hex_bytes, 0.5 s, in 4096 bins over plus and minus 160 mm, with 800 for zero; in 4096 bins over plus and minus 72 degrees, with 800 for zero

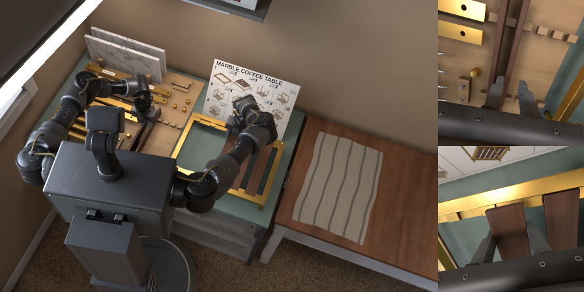R 166 1756 1045, -11 99 7, 93 13 -33, 49. L -242 1731 1076, 1 100 -1, 94 -2 -35, 26. Base. Camera 1849, 5 87 49, 100 -5 0

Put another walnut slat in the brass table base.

80180E8277FD801801A428037F18238108027FFC2F800800800
